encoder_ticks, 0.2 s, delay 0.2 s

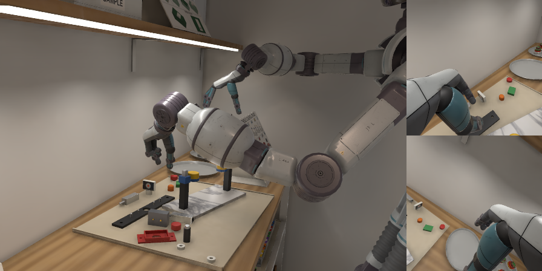R joints 99 45 -86 113 53 -79 71, 702 -104 1129, 0 0 -100, 100 0 0, 119, tips 21 -14 152, 30 130 154, 6 130 155. L joints 48 30 -9 81 60 -80 -9, 792 304 985, -10 -32 -94, -92 38 -3, 19, tips 22 -30 153, 23 -85 155, 8 -55 93. Torso joints 544. Base. Camera 303 1468 1327, 28 -94 -19, -95 -30 5
3169,2554,1071,3333,2654,1147,2856,119,21,-14,152,30,130,154,6,130,155,2596,2387,1944,2967,2728,1137,1944,19,22,-30,153,23,-85,155,8,-55,93,544,0,0,2048

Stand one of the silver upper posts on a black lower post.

3169,2555,1071,3333,2654,1148,2856,119,21,-14,152,30,130,154,6,130,155,2701,2323,1971,2668,2769,1212,1879,20,22,-30,153,22,-86,155,8,-55,93,544,0,0,2048
